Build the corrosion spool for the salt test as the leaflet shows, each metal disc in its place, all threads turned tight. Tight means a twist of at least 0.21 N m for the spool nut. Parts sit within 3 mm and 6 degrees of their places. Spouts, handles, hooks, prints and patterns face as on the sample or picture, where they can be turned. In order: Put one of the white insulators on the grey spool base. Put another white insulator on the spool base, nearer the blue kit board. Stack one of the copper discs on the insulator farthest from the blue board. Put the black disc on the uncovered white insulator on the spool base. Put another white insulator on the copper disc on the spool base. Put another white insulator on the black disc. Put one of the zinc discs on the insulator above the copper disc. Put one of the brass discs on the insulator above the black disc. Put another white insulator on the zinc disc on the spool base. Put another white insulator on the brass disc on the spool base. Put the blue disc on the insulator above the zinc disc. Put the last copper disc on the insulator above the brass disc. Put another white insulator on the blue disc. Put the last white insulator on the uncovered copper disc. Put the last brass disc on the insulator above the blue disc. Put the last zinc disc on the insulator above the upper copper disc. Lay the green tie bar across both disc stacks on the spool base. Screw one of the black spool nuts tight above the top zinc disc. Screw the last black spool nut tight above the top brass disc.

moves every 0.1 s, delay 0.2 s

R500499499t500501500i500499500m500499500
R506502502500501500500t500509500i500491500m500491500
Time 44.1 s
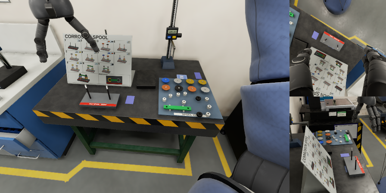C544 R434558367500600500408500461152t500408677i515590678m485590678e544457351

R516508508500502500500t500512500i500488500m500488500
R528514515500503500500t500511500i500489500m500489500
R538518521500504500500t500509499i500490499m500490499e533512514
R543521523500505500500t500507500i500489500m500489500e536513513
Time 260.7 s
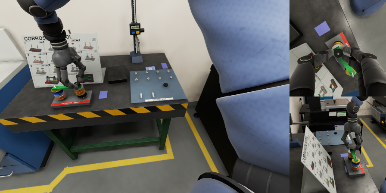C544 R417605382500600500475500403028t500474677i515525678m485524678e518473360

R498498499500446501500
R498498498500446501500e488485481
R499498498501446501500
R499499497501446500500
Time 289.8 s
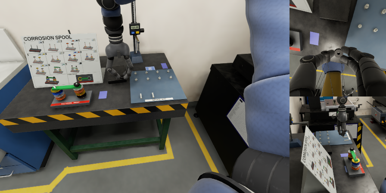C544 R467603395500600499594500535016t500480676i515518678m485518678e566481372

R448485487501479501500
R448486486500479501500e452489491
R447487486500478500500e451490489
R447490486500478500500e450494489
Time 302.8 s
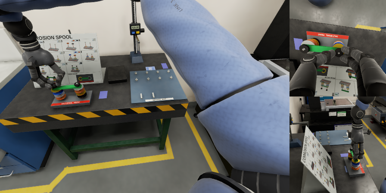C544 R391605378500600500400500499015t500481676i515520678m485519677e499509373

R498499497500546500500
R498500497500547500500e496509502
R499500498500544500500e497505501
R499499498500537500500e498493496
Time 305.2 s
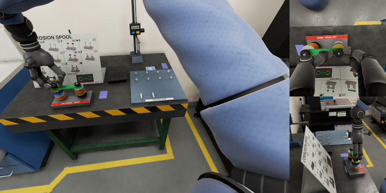C544 R390605378500600500403500477028t500474677i515525678m485524678e497489362

R499498500500446500500
R499498499501445500500
R499500499501446500500e491484482
R499499499500446501500
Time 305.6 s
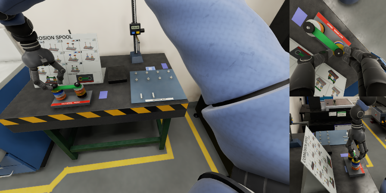C544 R390605378500600499448499415029t500474677i515525678m485525678e494481354

R498498499500445501500e490485480
R498499499500445501500
R499498498500446500500
R499499498501446500500e488487478
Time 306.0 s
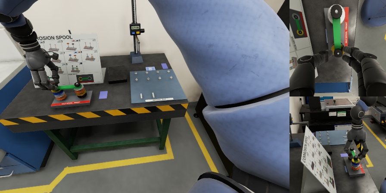C544 R389605378500600500524500403029t500474677i515525678m485525678e491474346

R499499498501446501500
R499499498500446501500e487489477
R500498498500446500500
R500498497500447500500
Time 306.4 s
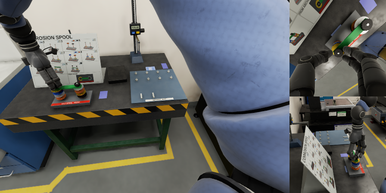C544 R389605378500600500586500448029t500474677i515525678m485525678e487468336

R500498497500449501500
R500499498500450501500e493498491
R500499498500451501500e497501499
R501499498500451500500e499503503
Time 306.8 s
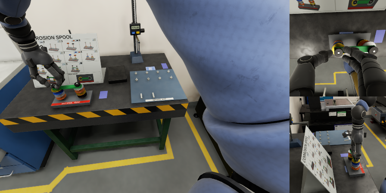C544 R389605378500600500598500522029t500474677i515525678m485525678e482464327

R501499499500451500500e499503503
R501499498500454500500t500505500i500495500m500494500e500503503
R501498498500461500500e502504507
R501498498500472500500t500505500i500495500m500494500e503505510
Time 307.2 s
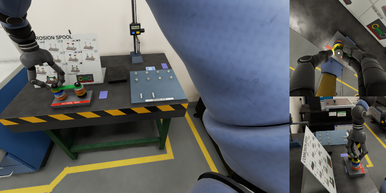C544 R389605377500600500560500580029t500474677i515525678m485525678e483464327

R500499500t500505500i500499500m500494500
Rt500505500m500500499e503506510
R499499498500502500500t500501499i500498499m500498499e504507512
R500499499500506500500t500505498i500494499m500495498e506509517
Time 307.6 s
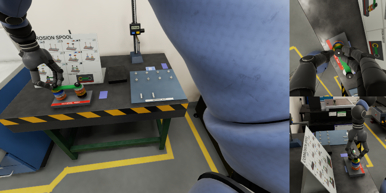C544 R389605377500600500531501595019t500479677i515521678m485519679e484465330

R500499500500515500500t500508496i500490497m500489497e509514524
R499499499500526500500t500510496m500489496e511518529
R499499499500540500500t500508497i500494498m500492497
R498499499500550499500t500509497i500494498m500492497
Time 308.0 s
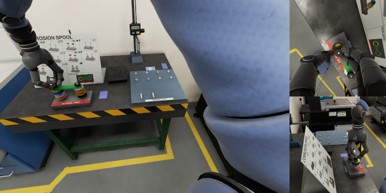C544 R389605377500600499545501589016t500480676i515519678m485518678e489469339

R498499500501555499500t500510496i500493497m500492497
R498499500501555499500t500511496i500492497m500491497
R499499500500555500500
R499499500500554500500
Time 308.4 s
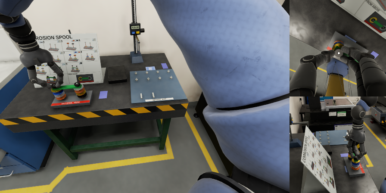C544 R389605377500600500592500538016t500481676i515519678m485518678e492476348

R500499501500555500500
R500499500500555499500
R500499500500554499500e501522516
R500499500500553499500
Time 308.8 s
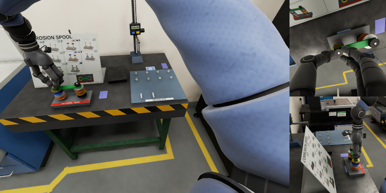C544 R389605378499600500588501452016t500481676i515519678m485518678e495485357

R501499500500549499500e500517512
R501500499500545500500e499512508
R501499499500547500500
R501499499500551500500
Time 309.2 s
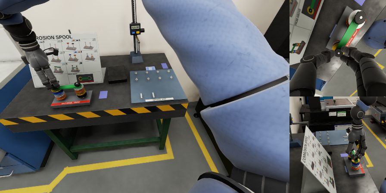C544 R389605378499600500542500409016t500481676i515519678m485518678e497491362

R502500499499553499500e500520512
R502499498499552499500
R501499498500552499500
R501500497500552500500
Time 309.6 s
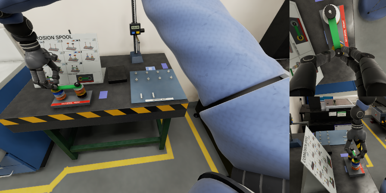C544 R390606378499600499471499404015t500481676i515519678m485518678e498498367

R501499497500552500500e500517508
R501499497500552500500
R500499497500552499500
R500500497499552499500
